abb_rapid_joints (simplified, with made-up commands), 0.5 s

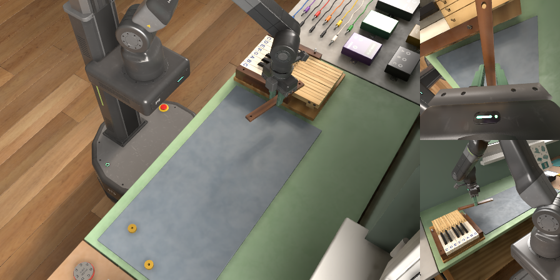R joints -20 39 90 0 51 -54, 537 107 119, 0 -1 -100, 97 -26 0, 23. Torso joints 405. Base. Camera 918 -766 1258, -33 45 -83, 81 59 -1
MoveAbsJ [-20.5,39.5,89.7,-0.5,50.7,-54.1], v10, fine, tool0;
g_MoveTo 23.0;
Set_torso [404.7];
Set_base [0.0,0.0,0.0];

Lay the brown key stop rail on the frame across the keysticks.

MoveAbsJ [-33.2,42.6,83.4,0.1,53.8,-56.3], v300, fine, tool0;
g_MoveTo 0.0;
